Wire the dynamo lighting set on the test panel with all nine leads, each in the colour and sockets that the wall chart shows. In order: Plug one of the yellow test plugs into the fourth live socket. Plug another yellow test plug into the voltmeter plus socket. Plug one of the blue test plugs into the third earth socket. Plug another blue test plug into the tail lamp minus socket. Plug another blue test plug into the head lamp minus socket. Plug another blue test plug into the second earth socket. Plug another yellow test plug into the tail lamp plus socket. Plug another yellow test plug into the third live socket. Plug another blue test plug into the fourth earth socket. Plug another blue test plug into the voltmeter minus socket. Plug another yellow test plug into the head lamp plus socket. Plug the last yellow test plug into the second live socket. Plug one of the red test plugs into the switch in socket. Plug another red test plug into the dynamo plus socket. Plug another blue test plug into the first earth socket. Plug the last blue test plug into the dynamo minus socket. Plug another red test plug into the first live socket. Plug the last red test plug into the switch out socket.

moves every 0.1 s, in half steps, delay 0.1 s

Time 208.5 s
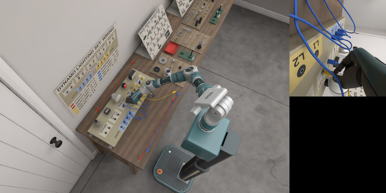C562 R476855431418555517475493403000t512540624i516555626m507543569r490541562l478540556e589786446

R502530508
hold
hold
hold
R498510501
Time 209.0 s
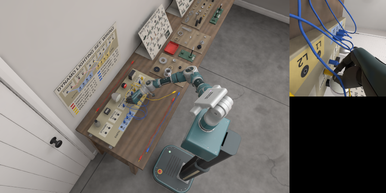C562 R476856431418555517475493403000t513541624i516555626m507543569r490541562l478540556e589787446

R498500497t502502499i501494498m500500502r500500501l500499501
R498500497t502493500i500504499m500500504r500500502l500500502
R502498499t501488500i499511499m499500505r500499503l500500502
R512482498503498496500t501488500i499512499r500499503
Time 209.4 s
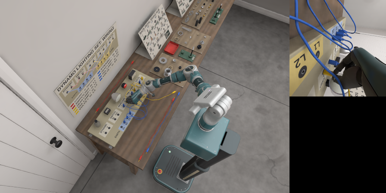C562 R476856431419556518474494404000t514539624i516555626m507543571r490541563l478540557e589786447

R529462495504494491500i499511499r500500502l500500501
R556440501510484476500i499504500r500500501l500500501e521412541
R581434510515476462500e523384545
R600442524519470453500i500499501e520380537
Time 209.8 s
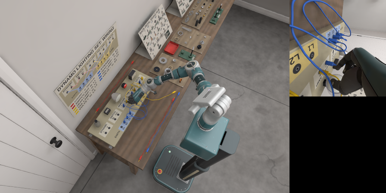C562 R482850431423562516479499402013t515527624i515568625m506543574r490540566l478540558e592776452

R613460531521468447500l501499501e520400523
R618474535522466444500e517422514
R621486536522466442500i500499500
R619494537522466442500
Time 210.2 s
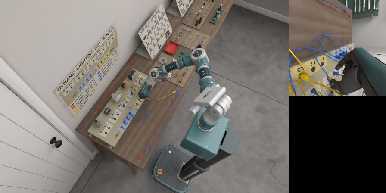C562 R505841436445583511504516401013t515527624i515567626m506543574r490540566l479539559e597754458

R618502535521466443500
R618508535521466443500
R617516533523466443500
R616524531523466443500
